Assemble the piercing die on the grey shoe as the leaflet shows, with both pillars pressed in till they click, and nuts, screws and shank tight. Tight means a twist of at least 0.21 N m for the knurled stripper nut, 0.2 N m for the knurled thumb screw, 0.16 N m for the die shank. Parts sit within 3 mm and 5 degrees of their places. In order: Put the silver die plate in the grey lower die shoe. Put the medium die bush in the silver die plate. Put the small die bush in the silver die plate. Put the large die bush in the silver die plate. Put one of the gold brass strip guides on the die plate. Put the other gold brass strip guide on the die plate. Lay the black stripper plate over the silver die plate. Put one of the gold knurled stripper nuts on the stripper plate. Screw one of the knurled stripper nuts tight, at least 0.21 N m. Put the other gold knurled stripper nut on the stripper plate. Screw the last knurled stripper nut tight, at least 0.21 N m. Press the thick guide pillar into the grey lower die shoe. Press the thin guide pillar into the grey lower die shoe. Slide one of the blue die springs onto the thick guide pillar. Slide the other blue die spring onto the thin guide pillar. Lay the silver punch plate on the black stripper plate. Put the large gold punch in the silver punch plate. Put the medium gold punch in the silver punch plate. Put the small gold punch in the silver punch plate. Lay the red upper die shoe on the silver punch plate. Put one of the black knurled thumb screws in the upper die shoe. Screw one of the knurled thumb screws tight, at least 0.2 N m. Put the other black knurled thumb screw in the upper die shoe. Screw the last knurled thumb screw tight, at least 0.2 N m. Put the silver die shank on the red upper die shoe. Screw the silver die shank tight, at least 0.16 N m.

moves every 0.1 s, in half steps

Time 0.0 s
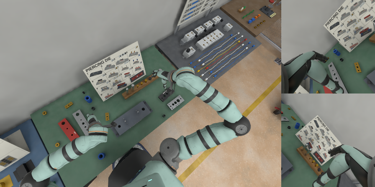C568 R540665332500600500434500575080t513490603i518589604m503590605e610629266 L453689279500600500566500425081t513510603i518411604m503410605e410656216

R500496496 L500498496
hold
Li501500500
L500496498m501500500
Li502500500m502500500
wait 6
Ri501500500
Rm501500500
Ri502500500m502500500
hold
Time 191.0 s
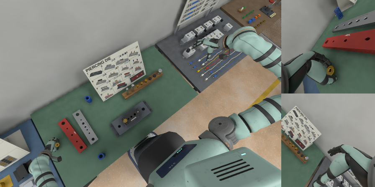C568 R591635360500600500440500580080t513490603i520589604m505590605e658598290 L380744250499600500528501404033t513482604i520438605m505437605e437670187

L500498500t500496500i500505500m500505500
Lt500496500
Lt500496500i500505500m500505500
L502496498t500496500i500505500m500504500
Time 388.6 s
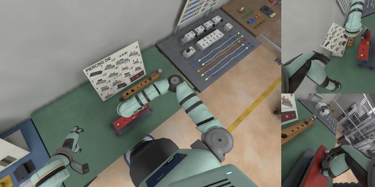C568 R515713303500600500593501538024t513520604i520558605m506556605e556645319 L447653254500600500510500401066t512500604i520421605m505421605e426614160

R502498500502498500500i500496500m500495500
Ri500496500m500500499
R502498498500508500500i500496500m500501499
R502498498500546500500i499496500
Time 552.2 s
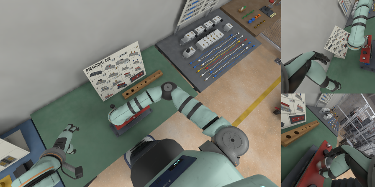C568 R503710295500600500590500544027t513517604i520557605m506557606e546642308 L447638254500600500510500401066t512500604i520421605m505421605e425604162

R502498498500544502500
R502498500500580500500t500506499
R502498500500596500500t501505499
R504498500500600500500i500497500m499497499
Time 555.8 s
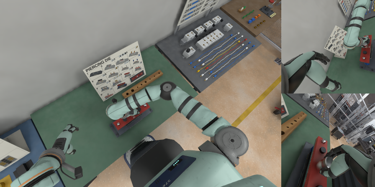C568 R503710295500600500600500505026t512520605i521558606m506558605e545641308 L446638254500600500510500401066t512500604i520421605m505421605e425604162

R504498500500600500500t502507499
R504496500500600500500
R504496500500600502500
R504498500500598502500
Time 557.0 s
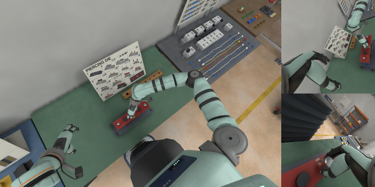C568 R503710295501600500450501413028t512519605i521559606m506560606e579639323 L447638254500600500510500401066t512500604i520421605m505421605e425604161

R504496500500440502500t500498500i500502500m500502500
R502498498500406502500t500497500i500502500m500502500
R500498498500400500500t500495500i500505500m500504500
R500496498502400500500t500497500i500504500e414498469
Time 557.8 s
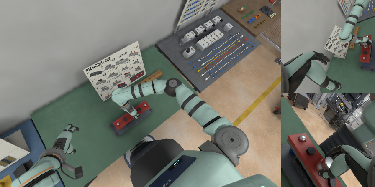C568 R503710295499600499579500439037t513515605i520565606m506565606e552641312 L447638254500600500510500401066t512500604i520421605m505421605e425604161

R504498500504400498500
R502498500504400498500
R502496500502400500500t500504500i500496500m500496500
R504498500502400500500t500506500i500494500m500494500
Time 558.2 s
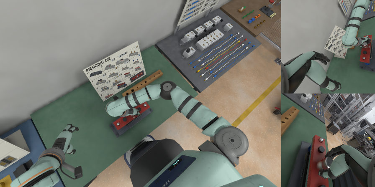C568 R503710295500600499599500510034t513516605i520563606m506562606e545640308 L446638254500600500510500401066t512500604i520421605m505421605e425604162

R504498498502406500500m500494500
R504496498502442500500t500505500i500494500m500494500
Rt500500499i500494500m500499500
Rt500504499i499498499m500497499
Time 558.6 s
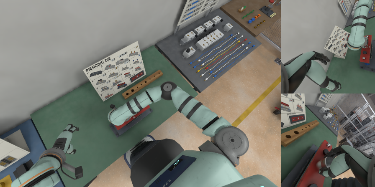C568 R503710295500600500590500544027t513518605i521558606m505558606e546641308 L447638254500600500510500401066t512500604i520421605m505421605e425604162

R502498500500500500500t500508498i499497499m500496498
Ri499498499
R502496500500506500500
R504496500500542502500
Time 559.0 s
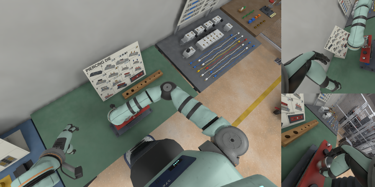C568 R503710295500600500592500538026t513519604i520558605m506558606e545641308 L446638254500600500510500401066t512500604i520421605m505421605e425604162

R504498500500580502500i500497499
R502498500500596500500
R502496500500600500500
R504496500500600502500
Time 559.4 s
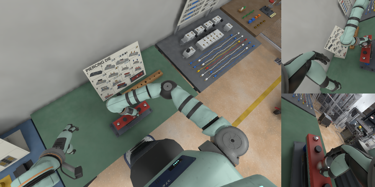C568 R503710295500600501595500468026t512519604i521558605m506558606e545639308 L446638254500600500510500401066t512500604i520421605m505421605e425604162

R504496500500598502500
R504496500498600500500
R504496500498600502500
R504496500500600502500
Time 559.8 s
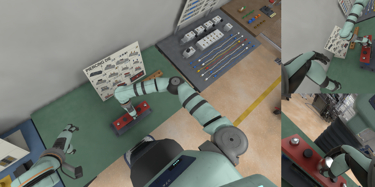C568 R503710295500600501547501412026t512519604i521558605m506558606e555640315 L446638254500600500510500401066t512500604i520421605m505421605e425604161

R504496500500600502500
R504498500498600502500e580502531
R504498500498600502500t502505499i499498500m500497499
R504496500500600502500t501502500i500499500m500499500
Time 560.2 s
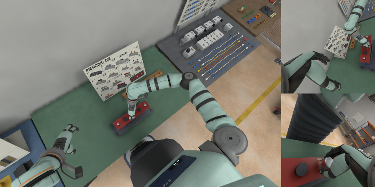C568 R503711295500600501473501404026t512519604i520558605m506558606e572641321 L447638254500600500510500401066t512500604i520421605m505421605e425604161

R504496500498586502500t500499500i500501500m500501500
R504498500498516502500t500498500i500501500m500501500
R504498500500440500500t500498500i500502500m500502500e456508490
R502498498500406500500t500497500i500502500m500502500
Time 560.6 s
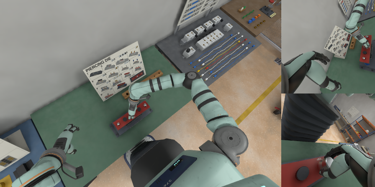C568 R504710295500600501478501402031t512517604i521560605m506561606e575641322 L447638254500600500510500401066t512500604i520421605m505421605e425604161

R500498498500400500500t500497500i500504500m500503500
R500496498500400500500i500503500
R502496498502400500500m500502499e416494465
R504496498502400500500
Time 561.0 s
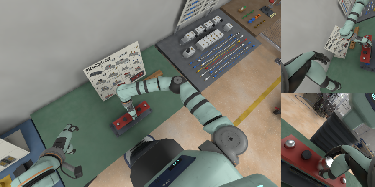C568 R503710295499600500551500414036t512515604i521564605m506564606e558641316 L446638254500600500510500401066t512500604i520421605m505421605e425604161

R506496498502400500500
R504498498502400500500i499500500
R502498500504400500500
R502498500504398500500t501500500
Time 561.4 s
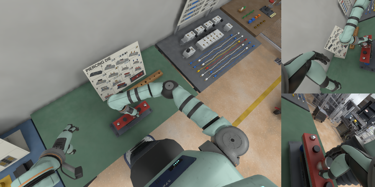C568 R503710295499600499596501472036t512515604i520564605m506564605e547641309 L446638254500600500510500401066t512500604i520421605m505421605e425604161

R504498500502398498500t501503500i500497500m500497500
R504498500502400498500t501505500i500495500m500495500
R504498498502408500500t500505500i500495500
R504496498502442502500t500504500i500495500m500495500
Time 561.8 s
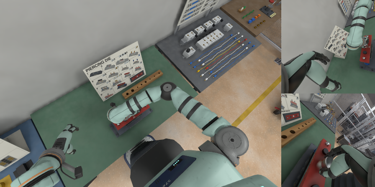C568 R503710295500600500591500541029t513518604i520559605m506560605e546642308 L446638254500600500510500401066t512500604i520421605m505421605e425604162

Rt500499500i500495500m500495500
Rt499500500i500499500m499500500
R502498500t500505499i500498499m500499499
R502498500500506500500t500508499i500498499
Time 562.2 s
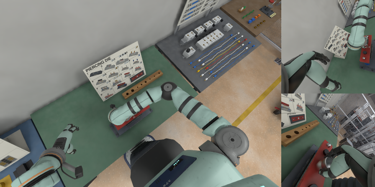C568 R503710295500600500590500543028t513518604i520558605m505559605e546642308 L447638254500600500510500401066t512500604i520421605m505421605e425604162

R502498500500542500500i500497499m500498499
R502498500500580500500
R504498500500596500500
R504496500500598500500
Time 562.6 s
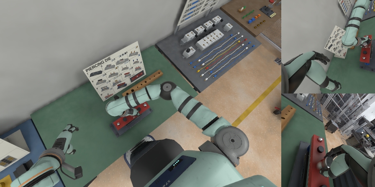C568 R503710295500600501599500486026t512519604i521558605m505559605e545640308 L446638254500600500510500401066t512500604i520421605m505421605e425604162

R504496500500600502500m500497500
R504498500500600502500
R504498500498600500500
R504496500498598500500
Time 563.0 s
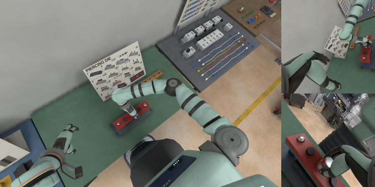C568 R503710295500600500562500422026t512519604i521558605m505559605e552641312 L447638254500600500510500401066t512500604i520421605m505421605e425604161

R504498500500598502500t503506499i499496499e566500537
R504498500500600502500
R504498500500600502500
R504498500500598502500t502504499i499497499m500498499
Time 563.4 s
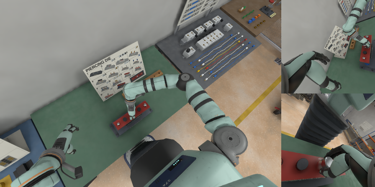C568 R503711295500600501492501400026t513519605i521558605m505558605e567641320 L447638254500600500510500401066t512500604i520421605m505421605e425604161

R504498500498600502500t500501500i500499500m500499500
R504496500498586502500t499500500i500501500m500501500e566484517
R504496500500514502500t499499500i500501500m500502500
R504498500500440502500t500498500i500502500m500502500
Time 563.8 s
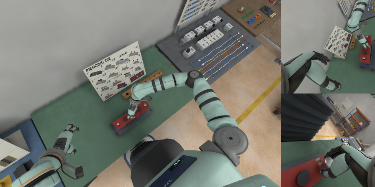C568 R503710295500600501461501408029t512518605i521560605m505561606e578639323 L447638254500600500510500401066t512500604i520421605m505421605e425604161

R502500498500408500500t500497500i500502500m500502500
R500498498500400500500t500496500i500504500m500503500
R500496498500398500500m500503500e414498469
R502496498502400500500
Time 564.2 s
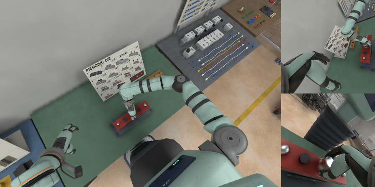C568 R503711295499600500534500406036t512515605i521564605m505564606e563642318 L446638254500600500510500401066t512500604i520421605m505421605e425604162

R504496498502400500500t501499500
R504496498502398500500i499500500
R504496498502398500500e442488468
R504498500504400500500
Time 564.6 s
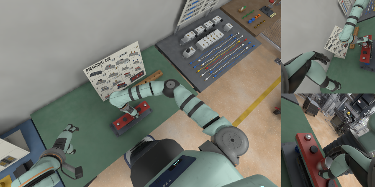C568 R503711295499600499589500455037t513514605i520564605m505564606e549640311 L447638254500600500510500401066t512500604i520421605m505421605e425604161

R504498500504400500500
R502496500502400500500t500503500i500497500m500496500
R504498500502400498500t500505500i500495500m500494500
R504498500504406500500t500505500
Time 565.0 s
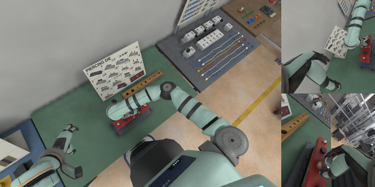C568 R503711295500600500596500528030t513517605i520561605m505560606e545640308 L446638254500600500510500401066t512500604i520421605m505421605e425604162

R504498498502442500500t500505500i500495500m500494500
R504498498502480500500t500499500i500495500m500494500
Ri500495500m500499499
R502496500t499505499i500499500m500498499
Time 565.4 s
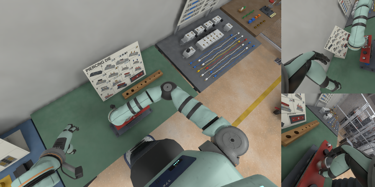C568 R503711295500600501590500544028t513516605i520557606m505557606e546641308 L447638254500600500510500401066t512500604i520421605m505421605e425604162

R500496500500508500500t500509498i500499499m500498498
R502498500500542500500m500497499
R502498500500578502500i500497499m500496499
R502496500500596502500t501507499
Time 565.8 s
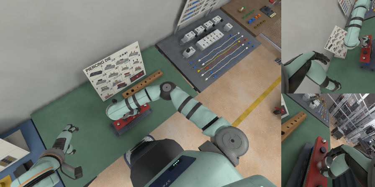C568 R503711295500600501600500506026t512519604i520558605m506558606e544640307 L446638254500600500510500401066t512500604i520421605m505421605e425604162

R504496500498600502500
R504496500498600502500
R504496500500600500500
R504498500500600500500
